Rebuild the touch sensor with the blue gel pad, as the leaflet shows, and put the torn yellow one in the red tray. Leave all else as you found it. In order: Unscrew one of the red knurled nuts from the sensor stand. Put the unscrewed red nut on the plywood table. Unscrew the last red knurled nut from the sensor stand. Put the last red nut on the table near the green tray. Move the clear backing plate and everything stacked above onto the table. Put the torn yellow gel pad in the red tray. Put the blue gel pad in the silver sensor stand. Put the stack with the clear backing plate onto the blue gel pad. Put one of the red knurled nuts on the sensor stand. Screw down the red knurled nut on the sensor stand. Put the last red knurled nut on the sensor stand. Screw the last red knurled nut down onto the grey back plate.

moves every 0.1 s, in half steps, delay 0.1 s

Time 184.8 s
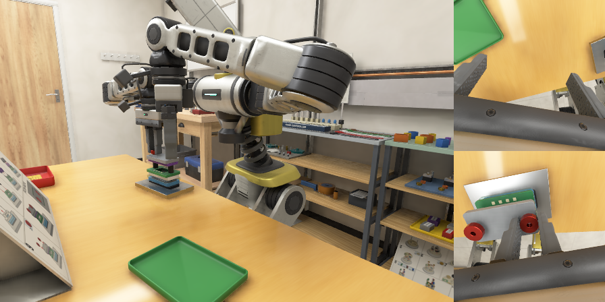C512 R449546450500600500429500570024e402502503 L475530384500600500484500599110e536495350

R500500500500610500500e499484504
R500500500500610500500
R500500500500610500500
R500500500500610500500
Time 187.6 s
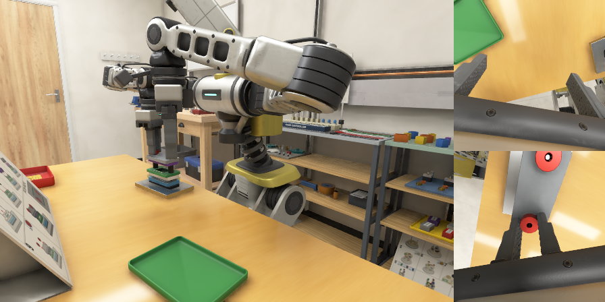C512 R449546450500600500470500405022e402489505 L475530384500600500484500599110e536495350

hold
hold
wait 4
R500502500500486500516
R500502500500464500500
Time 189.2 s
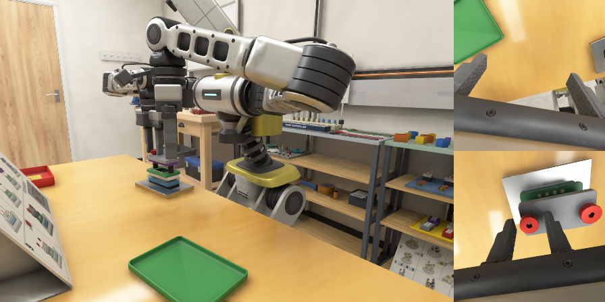C512 R449546450500600500583500444038e402494504 L475530384500600500484500599110e536495350

R500500500500488500500
R500500500500538500500
R500500500500554500500
R500500500500552500500
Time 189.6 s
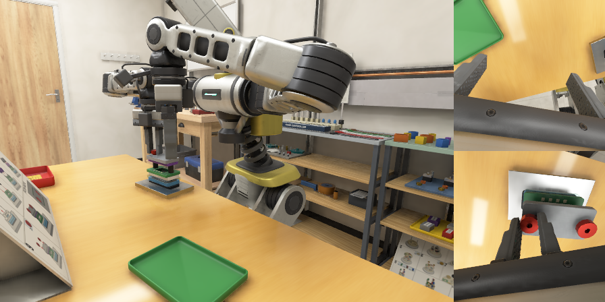C512 R449546450500600500590500457022e402494504 L475530384500600500484500599110e536495350

R500500500500550500500
R500500500500546500500
R500500500500530500500
hold
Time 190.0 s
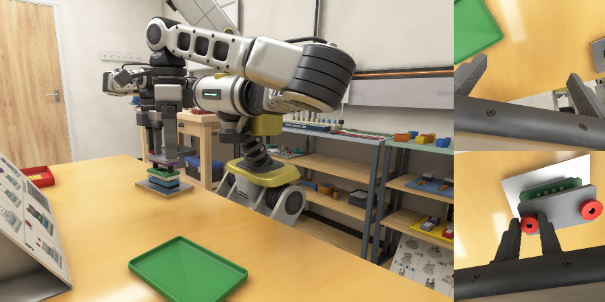C512 R449546450500600500568500427024e402493504 L475530384500600500484500599110e536495350

hold
R500500500500520500500
R500500500500540500500
R500500500500548500500e501486502
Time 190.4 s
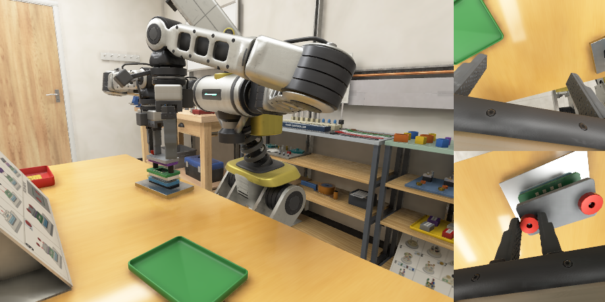C512 R449546450500600500559500419024e402493504 L475530384500600500484500599110e536495350

R500500500500544500500
R500500500500526500500
hold
hold
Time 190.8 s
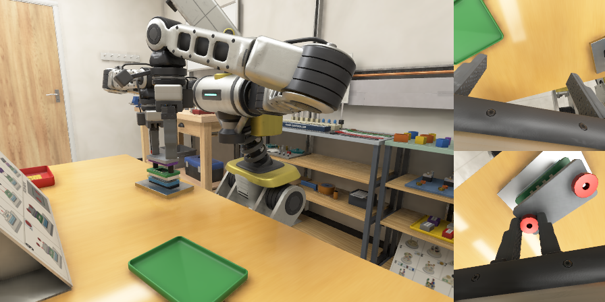C512 R449546450500600500537500407022e402491505 L475530384500600500484500599110e536495350

R500500500500518500500
R500500500500534500500
R500500500500540500500
R498500500500538500500
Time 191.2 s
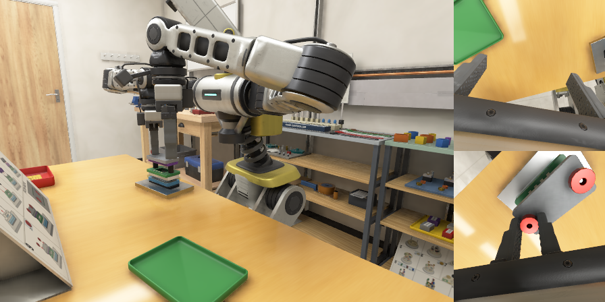C512 R449546450500600500527500404023e402491505 L475530384500600500484500599110e536495350

R498500500500524500500
R500500500500510500500
hold
hold
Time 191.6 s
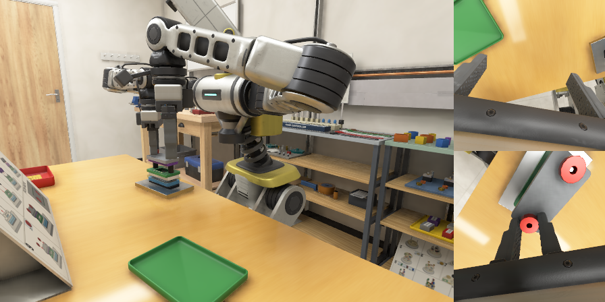C512 R449546450500600500510500401024e402490505 L475530384500600500484500599110e536495350

R500500500500502500520
hold
hold
hold
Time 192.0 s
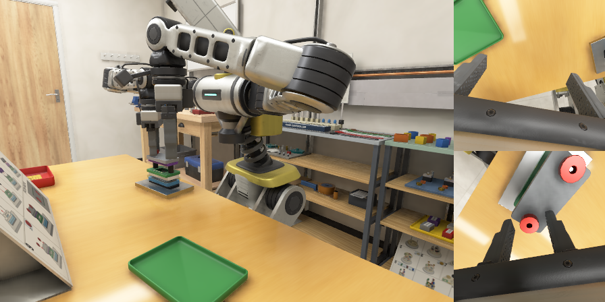C512 R449546450500600500509500400044e402490505 L475530384500600500484500599110e536495350

R500490500
R500472500
R495454505500498500505
R487442513500492500500
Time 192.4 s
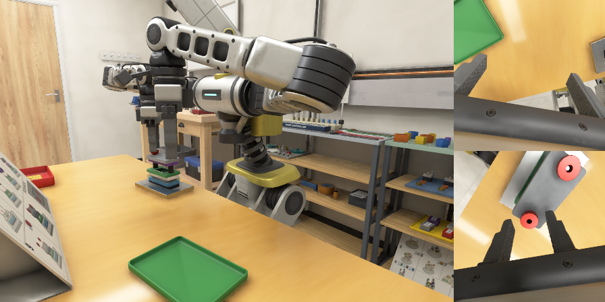C512 R449542450500600500509500400049e402489505 L475530384500600500484500599110e536495350

R471448528500482500515
R455470543500472500500
R445486553500466500514
R442492556502464500500
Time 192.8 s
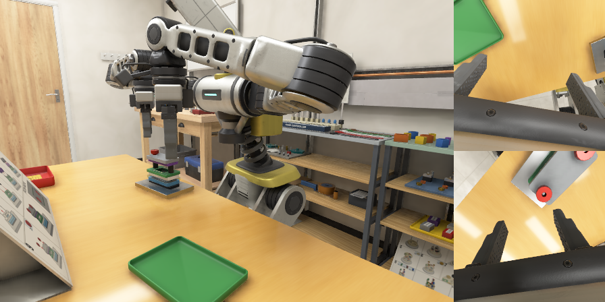C512 R441533457500600499525499403076e402486515 L475530384500600500484500599110e536495350

R442492556502464500515
R442492556500464500500
R442492554500464500512
R447492551502466500500
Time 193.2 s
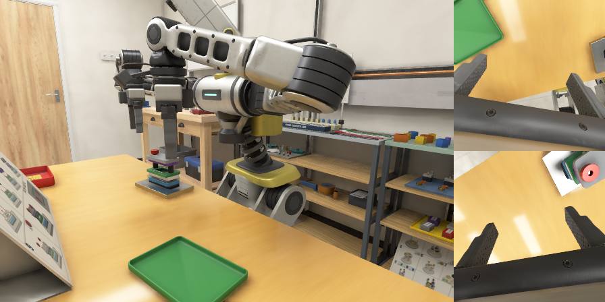C512 R428531469501600499550499414104e402491533 L475530384500600500484500599110e536495350

R455492543502472500505
R469494530500480502500
R482498516500488502500
R492500506
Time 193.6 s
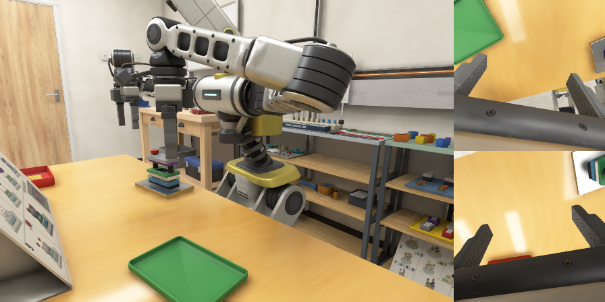C512 R420530478500600499566499425110e406494545 L475530384500600500484500599110e536495350

hold
hold
hold
hold
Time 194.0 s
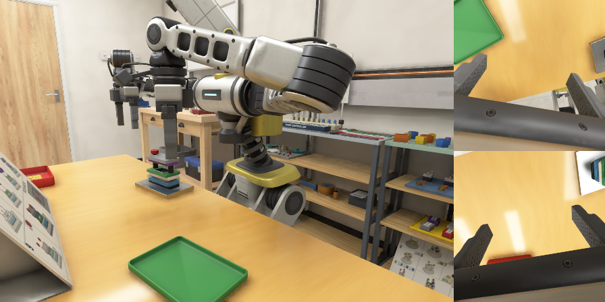C512 R419530478500600500566500425110e406494546 L475530384500600500484500599110e536495350

hold
hold
hold
hold
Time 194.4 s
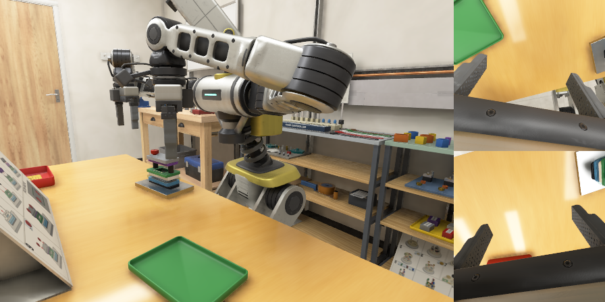C512 R419530478500600500566500425110e406494546 L475530384500600500484500599110e536495350

done
